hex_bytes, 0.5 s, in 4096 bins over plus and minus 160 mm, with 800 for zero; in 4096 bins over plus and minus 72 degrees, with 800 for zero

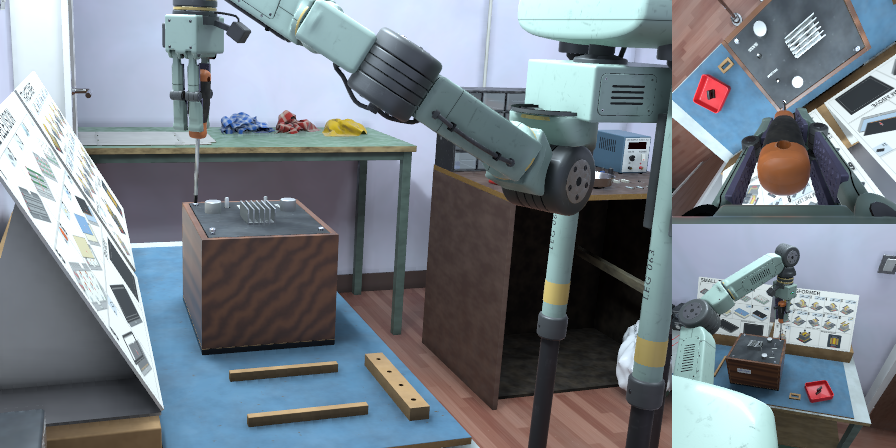R -204 137 1208, 0 100 0, -35 0 -94, 29. Base. Camera 441, 1 24 97, 100 -4 0

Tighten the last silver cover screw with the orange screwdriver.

8017FF7A07FB7FD764FFF800800800
